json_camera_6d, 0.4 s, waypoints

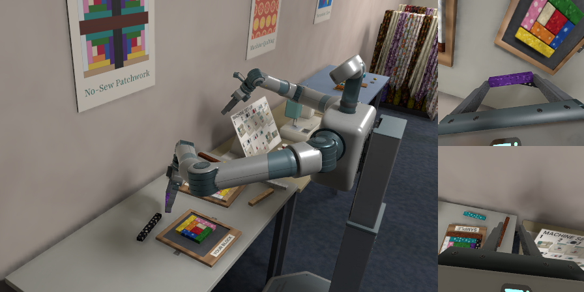R 39 -188 2104, -55 57 61, 49 -37 79, 45. L -221 235 1737, -31 85 42, 10 46 -88, 124. Base. Camera 1106, 7 -89 -46
{"right": {"position": [0.039, -0.188, 2.104], "rotation": [-0.678, -0.732, 0.073, 0.486, -0.372, 0.791], "gripper": 0.045}, "left": {"position": [-0.221, 0.235, 1.737], "rotation": [0.945, 0.234, 0.227, 0.096, 0.465, -0.880], "gripper": 0.124}, "base": [0.000, 0.000, 0.000]}

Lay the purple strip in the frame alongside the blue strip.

{"right": {"position": [0.039, -0.188, 2.103], "rotation": [-0.678, -0.732, 0.073, 0.487, -0.372, 0.790], "gripper": 0.045}, "left": {"position": [-0.173, 0.275, 1.650], "rotation": [0.751, -0.009, 0.660, 0.606, 0.404, -0.685], "gripper": 0.119}, "base": [0.000, 0.000, 0.000]}
